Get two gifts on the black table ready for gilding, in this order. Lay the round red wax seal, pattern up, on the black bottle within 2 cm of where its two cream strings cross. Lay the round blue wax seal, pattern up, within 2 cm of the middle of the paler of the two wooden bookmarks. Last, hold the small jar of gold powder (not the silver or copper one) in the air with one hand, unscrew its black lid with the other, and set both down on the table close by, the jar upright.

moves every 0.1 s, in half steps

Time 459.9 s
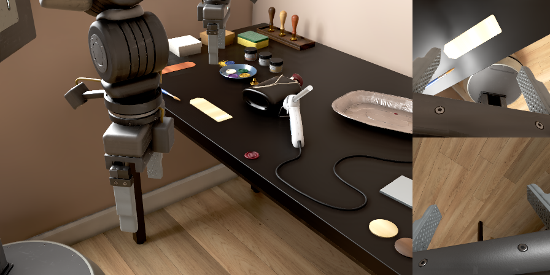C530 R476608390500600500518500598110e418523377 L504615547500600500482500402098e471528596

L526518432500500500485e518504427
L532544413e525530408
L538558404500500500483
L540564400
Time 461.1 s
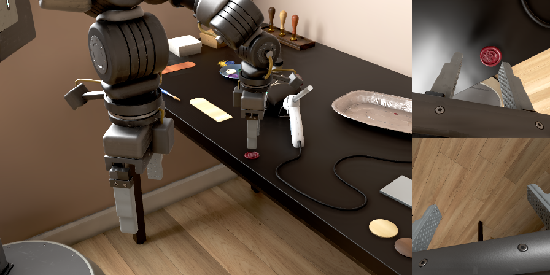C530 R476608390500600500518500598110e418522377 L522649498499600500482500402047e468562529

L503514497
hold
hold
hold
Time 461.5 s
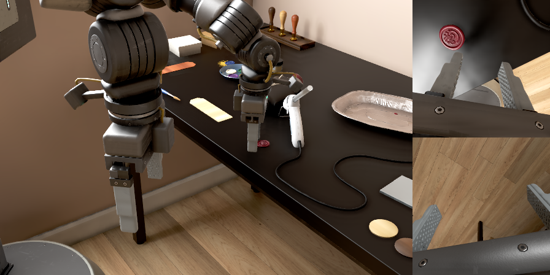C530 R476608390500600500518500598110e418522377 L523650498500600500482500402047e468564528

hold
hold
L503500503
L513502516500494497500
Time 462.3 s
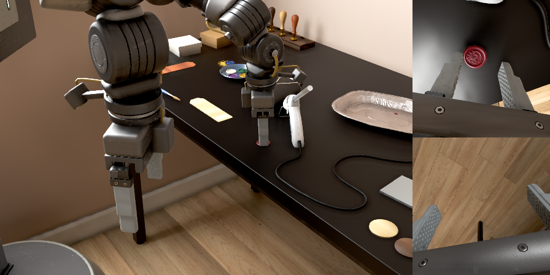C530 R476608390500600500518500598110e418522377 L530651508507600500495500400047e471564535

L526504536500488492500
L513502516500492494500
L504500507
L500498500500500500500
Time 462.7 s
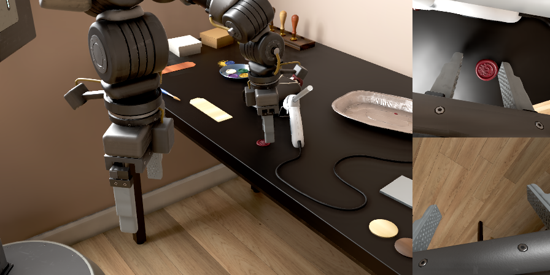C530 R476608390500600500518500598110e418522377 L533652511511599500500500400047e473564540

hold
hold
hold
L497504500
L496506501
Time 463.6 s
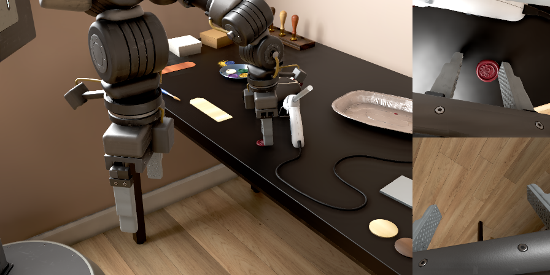C530 R476608390500600500518500598110e418522377 L532654511510599500499500400047e473566540

L500510500
L500500500
hold
L500500500
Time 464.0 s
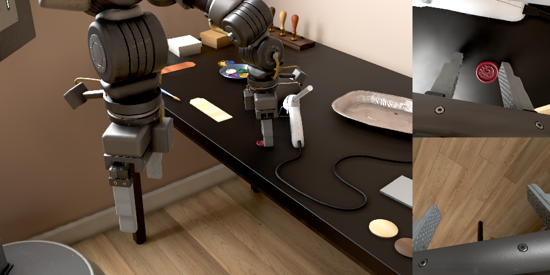C530 R476608390500600500518500598110e418522377 L532654511510599500499500400047e473566540

hold
hold
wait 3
L500502500500500500478
hold
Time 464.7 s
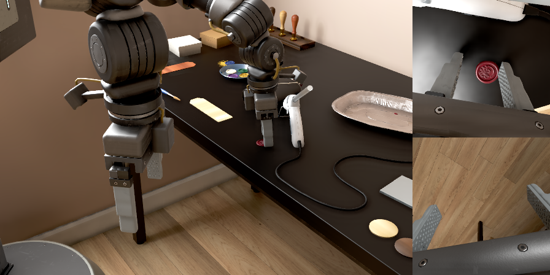C530 R476608390500600500518500598110e418522377 L532654511510599500499500400044e473566540

hold
hold
hold
hold
L499498501
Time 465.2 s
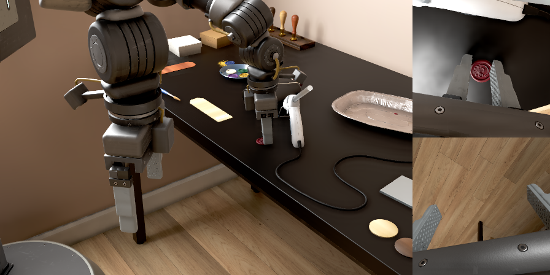C530 R476608390500600500518500598110e418522377 L532654511510599500499500400025e473566540

L499494501
L501490501
L500492500500500500522
L497494497
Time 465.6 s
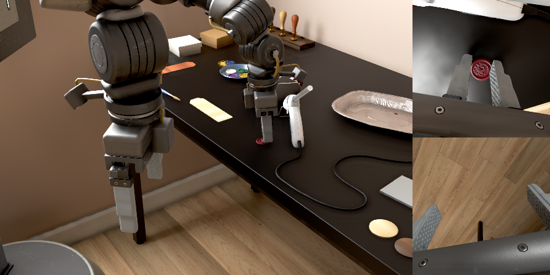C530 R476608390500600500518500598110e418522377 L532653511510599500499500400026e473565541

L494498494
hold
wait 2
L500500500
L499504499
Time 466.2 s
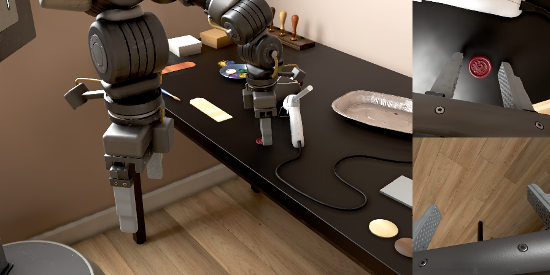C530 R476608390500600500518500598110e418522377 L531653511510599500499500400047e473565541

L499508499
L500510500
L500510500
L499510499
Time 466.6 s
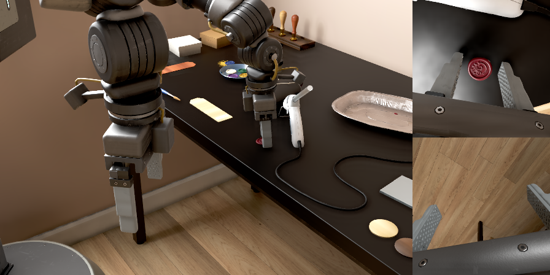C530 R476608390500600500518500598110e418522377 L531655510510599500499500400047e473566540

L500510500
L500500500
hold
hold
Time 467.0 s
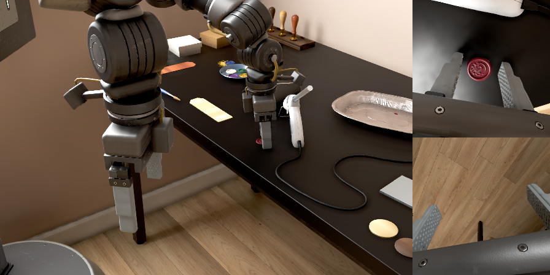C530 R476607390500600500518500598110e418522377 L531655510510599500499500400047e473567540

hold
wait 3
L500502500500500500478
hold
hold
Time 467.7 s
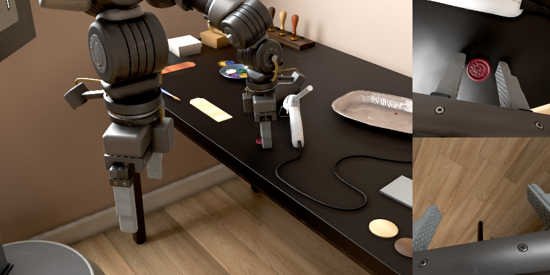C530 R476608390500600500518500598110e418522377 L531655510510599500499500400040e473567539

hold
hold
hold
L500482503500500500494
L500458506
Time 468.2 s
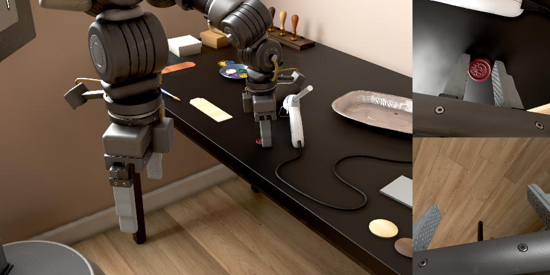C530 R476608390500600500518500598110e418523377 L531655510510599500499500400030e473566540

L503430517
L505420537500498500500
L510428565500486500500
L514450589500474500500
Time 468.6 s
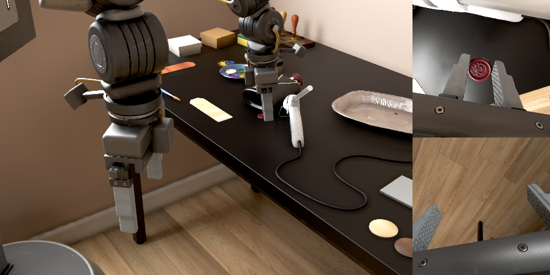C530 R476608390500600500518500598110e418522377 L532641515511599500501500400030e477554552

L518474605499470501500
L521490613499472501500e510484588
L520496615500476500500
L518498611500478500500
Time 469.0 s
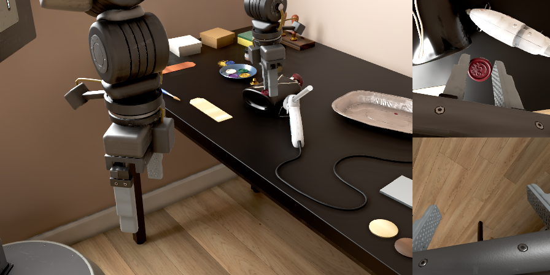C530 R476608390500600500518500598110e418523377 L536636541510599502523500403030e479551569

L516502602500480500500
L516506591500484500500
L512514564
L507522535
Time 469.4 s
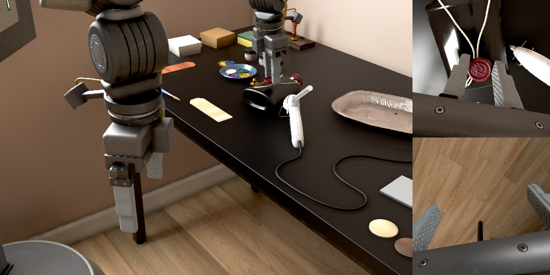C530 R476607390500600500518500598110e418523377 L539637559510599503533499406030e478552580

L503522514
L500518503501500499500
hold
hold
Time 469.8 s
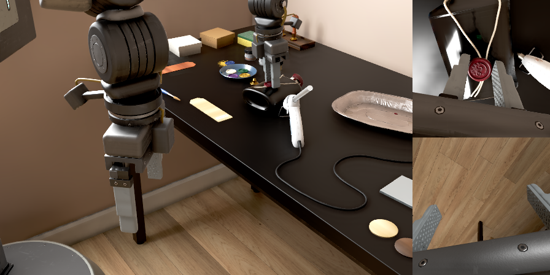C530 R476608390500600500518500598110e418523377 L540641561510599503533500406030e478555581

hold
hold
hold
hold
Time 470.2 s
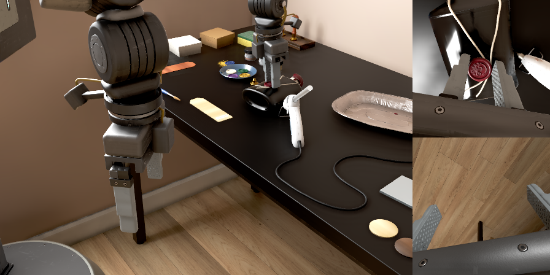C530 R476608390500600500518500598110e418523377 L540641561510599503533500406030e478555581

hold
hold
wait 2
L500500500500500500512
hold
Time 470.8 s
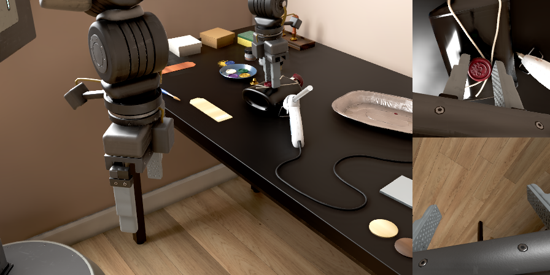C530 R476608390500600500518500598110e418523377 L540641561510599503533500406031e478555581

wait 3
L500500500
hold
hold
L497482511500502500500
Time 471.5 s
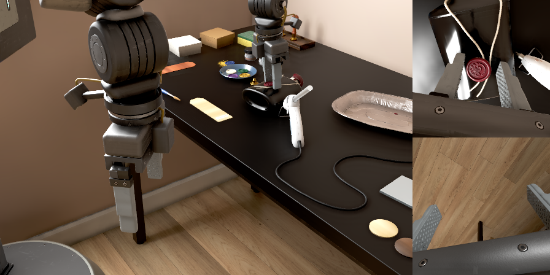C530 R476608390500600500518500598110e418523377 L540641561510599503533500406042e478555581

L491468528499506501500
L479472562500516503500
L468490593499530504503e479474599
L460502614499538504500e470476610
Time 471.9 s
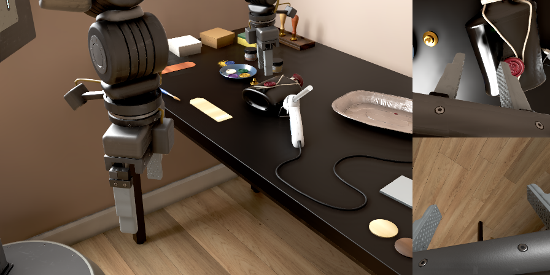C530 R476608390500600500518500598110e418523377 L535637575509600501518500402043e476550594

L457508622500542506500
L454510625500544506500
L454508625500544506500
L456508627501544507500
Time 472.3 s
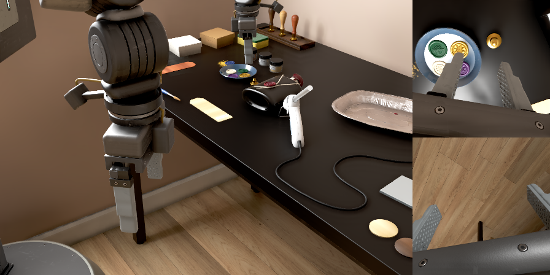C530 R476608390500600500518500598110e418523377 L527638598506600499491500400045e468548615

L457508628501544507500
L457508625501544507503
L459514621503544506500e465516553
L465534601503536503500e473530541
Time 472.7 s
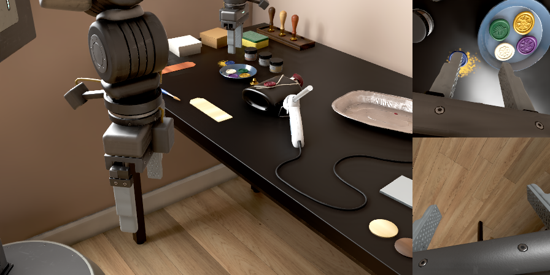C530 R476608390500600500518500598110e418523377 L517641627501600499457500410048e460549628

L474556573503526503500e486544522
L487560538501514501500e496546507
L497550514
L499528501
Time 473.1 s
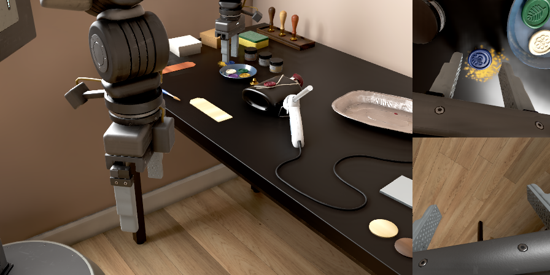C530 R476608390500600500518500598110e418522377 L514652634500600500449500414048e458557631

hold
hold
hold
L501508501
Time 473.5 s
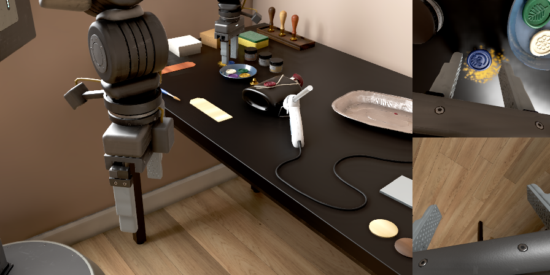C530 R476608390500600500518500598110e418522377 L514653634500600500449500414048e458558631

L501516504
L500518503
L500512500
L501506499
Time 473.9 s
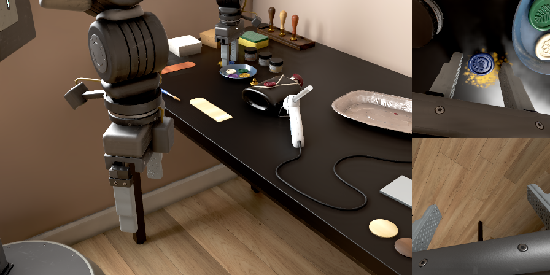C530 R476607390500600500518500598110e418522377 L514655635500600500449500414047e458560630

L501506499500500500477
hold
hold
hold
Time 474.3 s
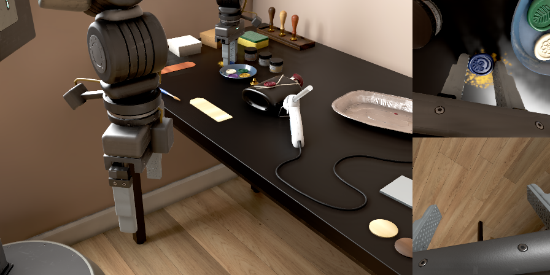C530 R476608390500600500518500598110e418522377 L514655634500600500449500414032e459560630

hold
hold
hold
L500506500500500500494
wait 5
L499484496
L497466486
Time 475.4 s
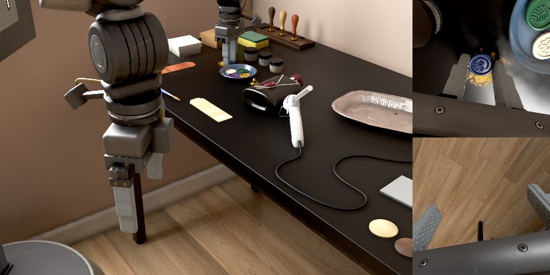C530 R476608390500600500518500598110e418522377 L514654634500600500449500414030e458559630

L492460455
L483468422
L479482401
L477494391e507490490
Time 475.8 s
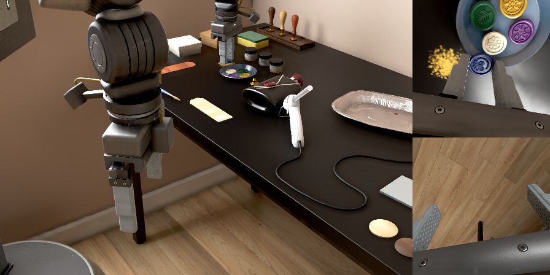C530 R476608390500600500518500598110e418522377 L511648617500600500449501414030e457555632

L476500389e514494478
L477500388e520498475
L475500388e523504469
L475500388e527500462
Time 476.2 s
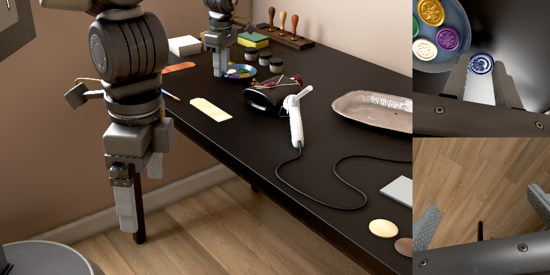C530 R476608390500600500518500598110e418523377 L506648594500600500450500414030e461554627

L476500387
L477500388
L477500388
L477500388
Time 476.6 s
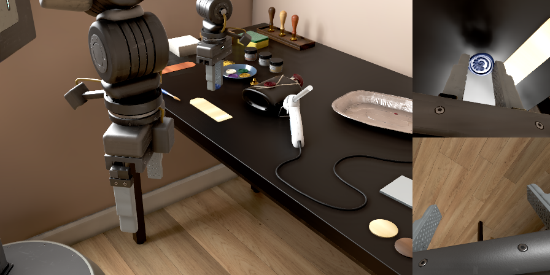C530 R476608390500600500518500598110e418523377 L502648573500600500450500414030e467555617

L479504395
L481508409e528496434
L487522440e520492449
L493530473e512500472
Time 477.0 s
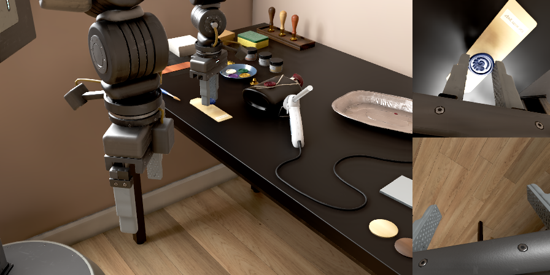C530 R476608390500600500518500598110e418523377 L498651554500600500449500414030e473555603

L497530491
L499520499
L501510501
hold
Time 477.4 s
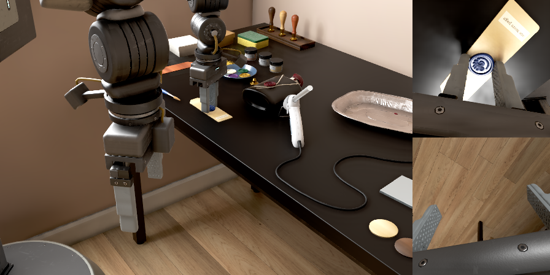C530 R476608390500600500518500598110e418522377 L498655554500600500449500414030e474557602

L500500500
hold
L499500501500500500512
hold
hold
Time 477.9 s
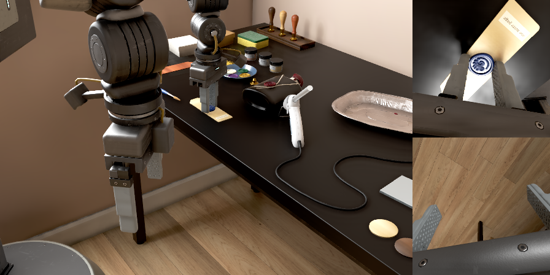C530 R476608390500600500518500598110e418523377 L498655554500600500449500414031e474557602

hold
L501496501
L507480507
L515464519
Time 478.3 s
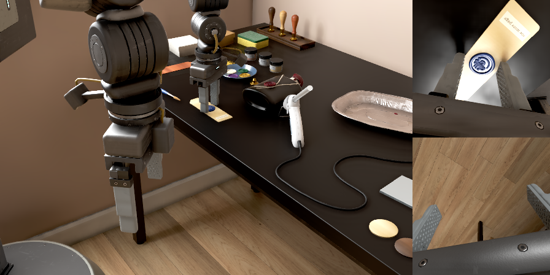C530 R476608390500600500518500598110e418523377 L499653554500600500449500414042e474556602

L535460544497498497500
L553466569496496493503
L568476590494492491500
L578482600494492489503
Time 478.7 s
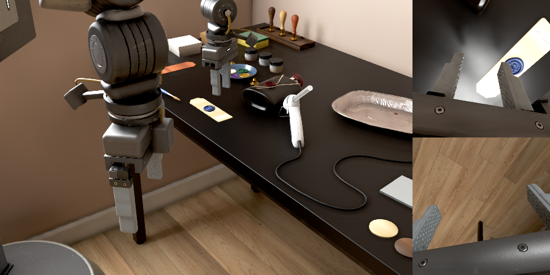C530 R476608390500600500518500598110e418523377 L508646567504600497452500412045e470553611

L581486603494492489500e478492544
L581486600494490489500e483492534
L582484602495490486500e486496525
L581486600495490486503
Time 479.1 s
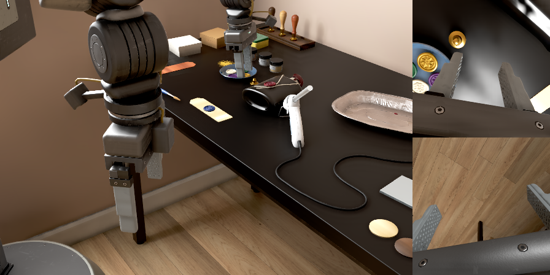C530 R476608390500600500518500598110e418522377 L525643588512599493458499409047e466552619

L582486602495490486500
L579488601496492487500
L574492593497492489500
L564498580497494491500
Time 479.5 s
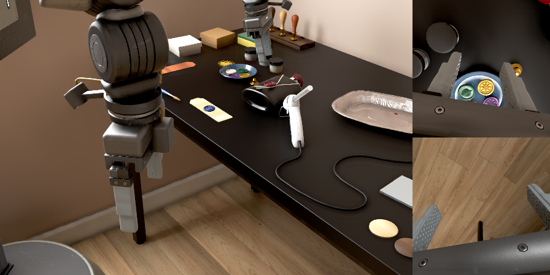C530 R476607390500600500518500598110e418522377 L542641609521597491464499407050e467554617

L546508556500496494500
L531516534e522530454
L514514514501500499500e512520475
hold
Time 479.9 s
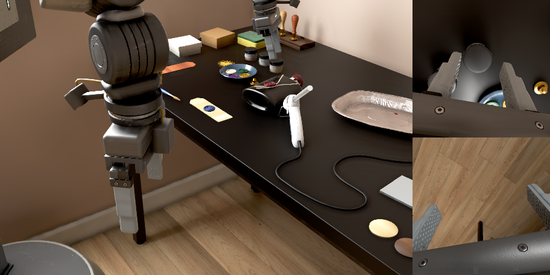C530 R476608390500600500518500598110e418523377 L548643618524597491465500406050e471560608

hold
hold
L501516501
L504528504
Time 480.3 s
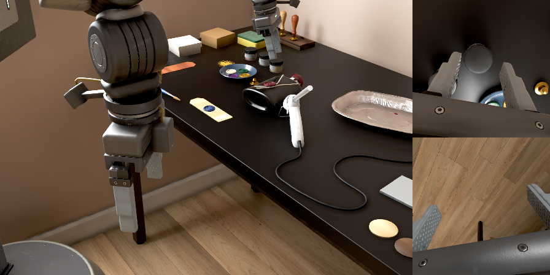C530 R476607390500600500518500598110e418522377 L549644618524597491465500406050e472561608

L503532503
L503524500
hold
L500502500
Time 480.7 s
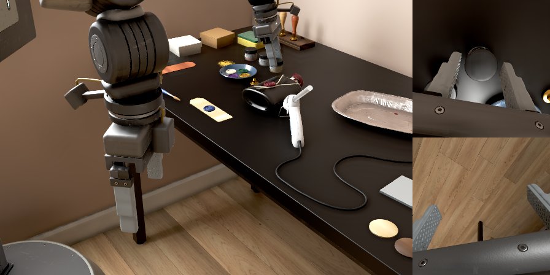C530 R476608390500600500518500598110e418522377 L549649619524597491465500406050e472566605

hold
L500500500500500500479
hold
hold
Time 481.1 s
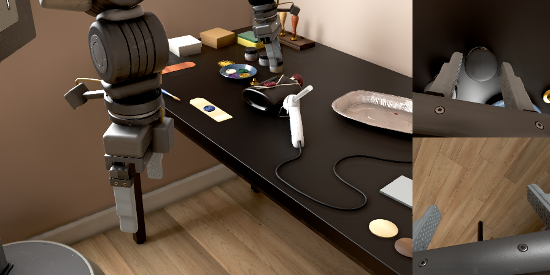C530 R476608390500600500518500598110e418522377 L549649619524597491465500406041e472566605

hold
hold
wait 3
R501500504500484500500 L499492499
R501502510500466500500 L499482499
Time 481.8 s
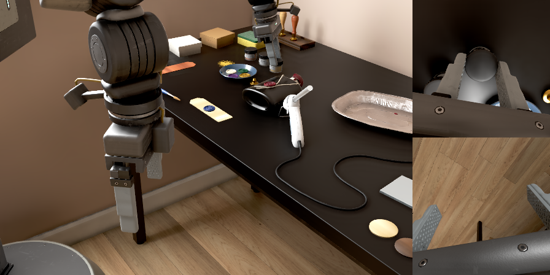C530 R476608390500600500517500599110e418522377 L549649619524597491465500406039e472566605

R501502516500446500500 L496474496
R503504520500432500500 L493470490
R504504524500420500500e507484516 L490470481500504500500
R504504527500412500500e510488516 L486470474500510500500
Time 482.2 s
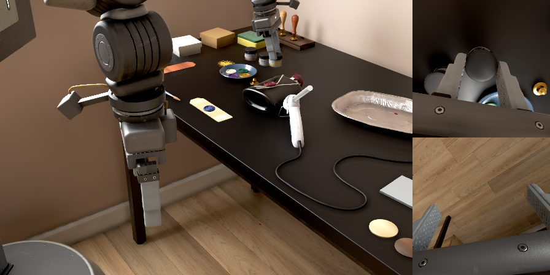C530 R477609394500600500468500595110e420521379 L548643616524597491464500407039e471560610

R505504528500408500500e510500510 L485474470499522501500
R504504527501408499500 L481478469499536501500
R505506526500408500500 L481480460500544500500
R505504526500406500500e513502510 L478482457500546500500
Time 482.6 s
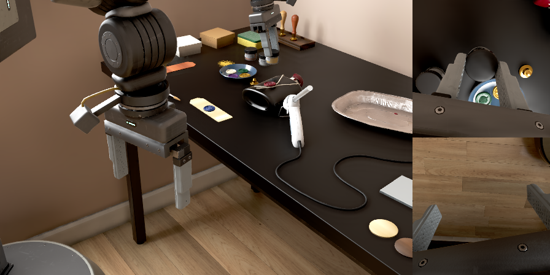C530 R478609400500600500416500555110e422520382 L544638609521597486444500417039e469554614

R504504527500408500500 L477482456499546501500
R504506527501408499500 L474486453499548501500
R505506526500408500500e511502511 L474486456500548500500
R505504526500408500500e511504511 L475488460500546500500
